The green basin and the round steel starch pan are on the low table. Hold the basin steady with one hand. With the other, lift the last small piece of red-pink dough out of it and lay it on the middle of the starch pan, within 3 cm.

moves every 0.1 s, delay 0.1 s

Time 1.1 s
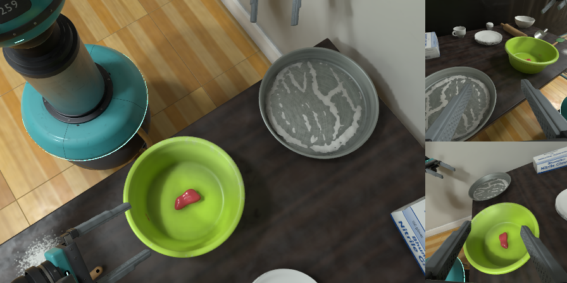C574 R471671261570548552536539415080e375649270 L536679371496544410401487498080e471658429

hold
R501502499500501501500 L496501494501502499500
R502505498499502502500 L491502484502504498500
R504510496498504503500 L485503471503507498500
R505514494497506505500 L479505460504510497500
R506516493497507506500 L475506454505512496500
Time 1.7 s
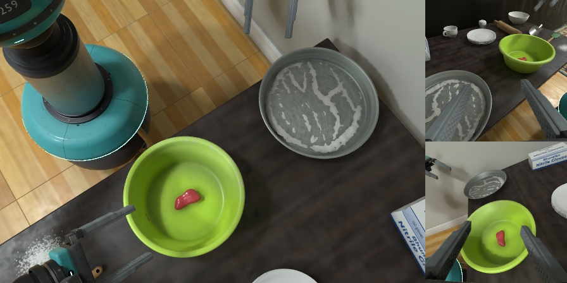C574 R473674259571552548531539413080e376649270 L531680362490547412401489506080e471659428

R506515493496508506500 L474506453506512495500
R506516494496508506500 L474506452505512495500
R505517493497507506472 L474506452505512496500
R505517494497507506500 L474506453505512496500
R505516493496508506500 L474506453505512496484
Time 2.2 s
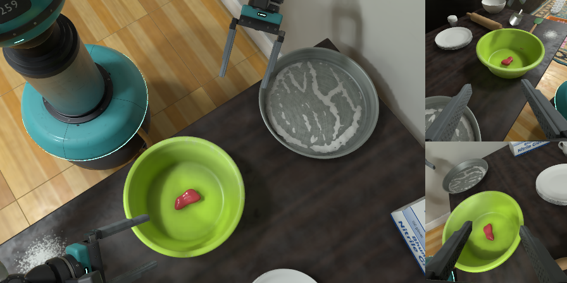C574 R476683256570563535514536408072e376650271 L517684336475557422404496527080e477661422

R505516494496507506500 L475506454505511496500
R505516494497507506500 L475507454506511496500
R505516493497507506500 L475508454506512495500
R504516493497507506500 L475510454505512495500
R504516494497507506500 L476514455505512496500e512508453
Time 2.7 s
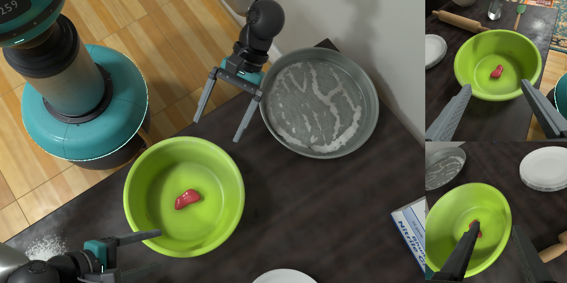C574 R478692252566572521498530405052e379650271 L504688310464568436412500548077e490663407

R504516495497507505500 L476516455505512496500
R504514496497505504500 L477518457505511496500
R503511497 L478519461505511496500
R501507498 L483516469504508497500
L489511479502503498500
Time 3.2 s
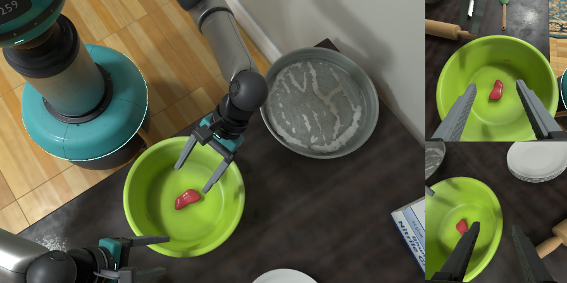C574 R480699250562577513488525404052e382651272 L492697287457576451425500566064e494665380

L494507489500501499500
hold
L500500499
hold
hold
R502503500 L499507500501500499500
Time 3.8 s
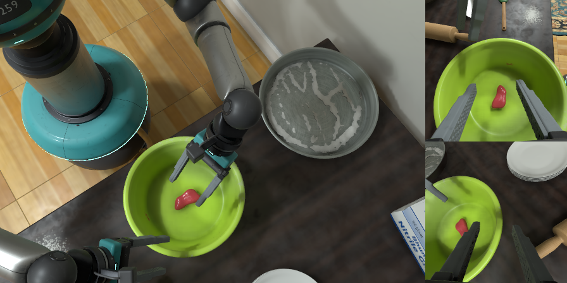C574 R480699250562577513488526404052e382652272 L490700283457577452426500567064e493666374

R505509501 L498517500503501497500
R508517503 L497530500505502495500
R510523505 L497541500508503492500
R512526505501500500500 L497544500507503493500
R512526504501500500460 L498539500505502495500
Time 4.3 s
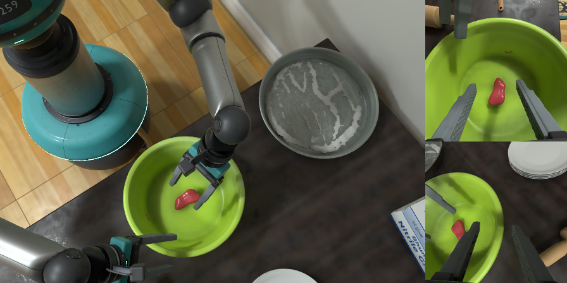C574 R484707251562577513488526404052e386654274 L488714283462584461428500569064e491667371

R509520504500500500460 L500528501
R506513503499500500460 L500517500
R503507501499501500460 L500508500500500499500
R501503500500501500467
hold
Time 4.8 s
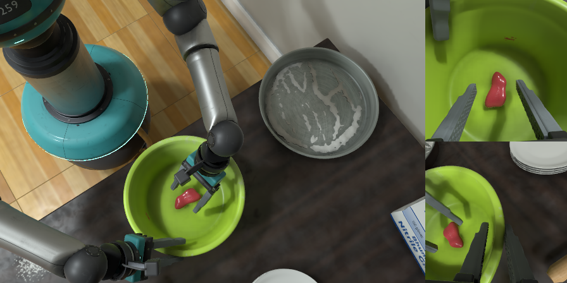C574 R488715253562577513488526404020e393656278 L488725283465587464429500570064e488668368

R500500500
hold
hold
L499507502
L499514504500500500481
L499515503
